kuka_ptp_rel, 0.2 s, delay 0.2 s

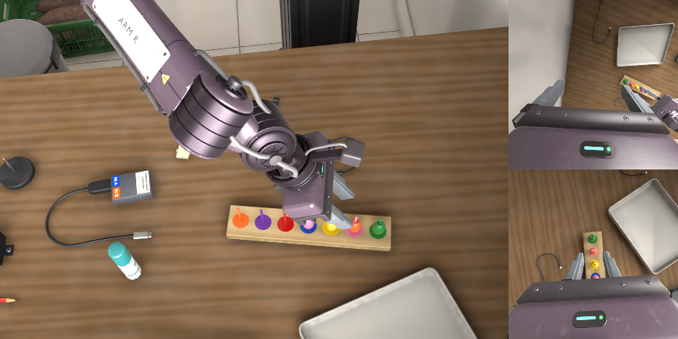R joints 31 40 -43 82 -63 -16 31, 516 -152 95, 17 47 -87, 94 -35 0, 36. L joints 48 -16 5 62 -37 -115 43, 627 75 291, 0 0 -100, 0 -100 0, 110. Torso joints 786. Camera 852 -297 873, -48 4 -87, 23 97 -8

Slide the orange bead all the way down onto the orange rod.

R: PTP_REL {A1 -0.30, A2 -0.12, A3 0.03, A4 -0.22, A5 0.58, A6 0.35, A7 -0.51}
